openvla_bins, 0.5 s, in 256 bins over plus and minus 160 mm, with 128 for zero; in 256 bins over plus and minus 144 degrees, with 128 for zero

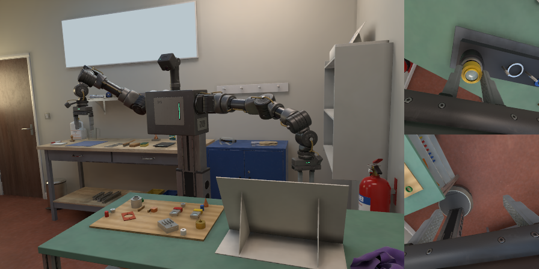R -672 -40 1710, 4 99 14, -88 -3 48, 110. L 447 220 1291, 4 99 14, -100 4 -3, 34. Base. Camera 557, -4 -99 -14

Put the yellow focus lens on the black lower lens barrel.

128 128 128 128 128 128 255 129 136 129 128 128 128 57 128 128 128
